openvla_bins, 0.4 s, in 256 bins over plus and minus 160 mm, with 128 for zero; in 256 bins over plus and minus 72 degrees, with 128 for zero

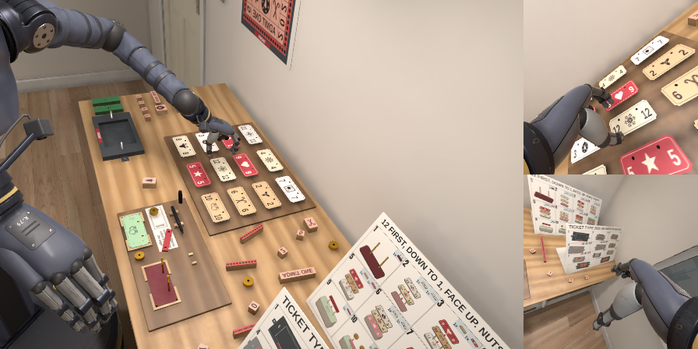R -246 148 532, -10 77 64, 92 32 -24, 96, tips 15 -12 123, 21 106 124, 4 106 125, -13 107 122, -28 104 102. L -128 -73 1335, -7 76 65, -91 22 -36, 60, tips 15 -9 124, 23 -84 125, 6 -84 126, -10 -40 66, -22 -39 59. Base. Camera 882, 10 -77 -64

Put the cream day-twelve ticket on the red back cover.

128 128 128 128 128 128 255 128 128 128 128 128 128 128 128 128 128 128 128 128 128 128 126 142 140 128 128 128 159 128 128 128 128 128 128 128 128 128 128 128 128 128 128 128 128 128 128
